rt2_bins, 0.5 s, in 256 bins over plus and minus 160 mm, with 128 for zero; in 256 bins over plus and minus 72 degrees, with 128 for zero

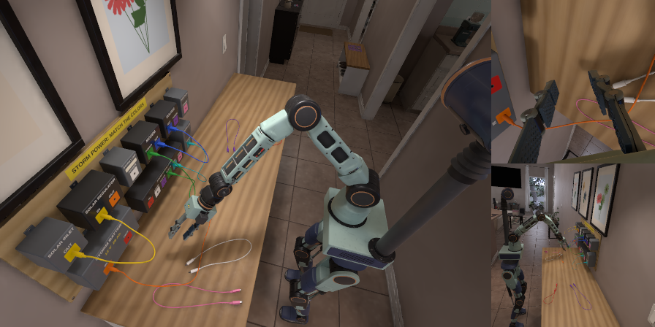R 635 233 126, 47 36 -81, -71 -40 -59, 50. Base. Camera 335 625 992, 13 -69 -71, -97 -25 7

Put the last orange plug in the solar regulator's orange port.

0 109 76 120 82 141 106 163 128 128 128
